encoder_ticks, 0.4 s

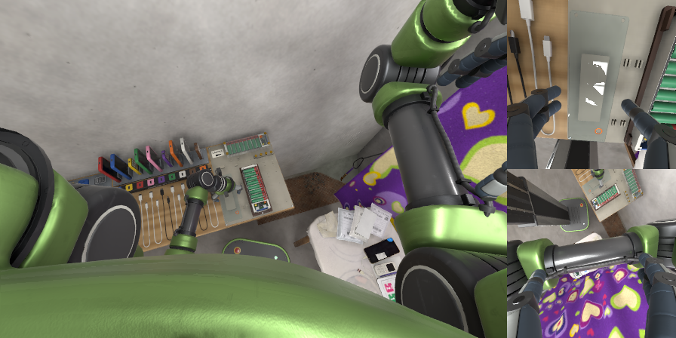R joints -3 76 129 -2 114 2, 271 -206 1622, 0 0 -100, 100 0 0, 126, tips 0 -75 146, 12 74 147, -12 74 147. L joints 4 -20 102 40 -70 102, 350 173 899, 0 0 -100, 43 -90 0, 85, tips 0 52 145, 12 -51 147, -12 -51 147. Torso joints 832. Base. Head 10 66. Camera 92 10 1814, 40 7 -91, 17 -99 0
2012,2915,3521,2022,3349,2065,126,0,-75,146,12,74,147,-12,74,147,2092,1815,3211,2499,1256,3205,85,0,52,145,12,-51,147,-12,-51,147,832,0,0,2048,2159,2797

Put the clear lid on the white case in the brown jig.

2012,2915,3521,2022,3349,2065,126,0,-75,146,12,74,147,-12,74,147,2092,1820,3187,2504,1271,3192,86,0,52,145,12,-51,147,-12,-51,147,832,0,0,2048,2157,2796
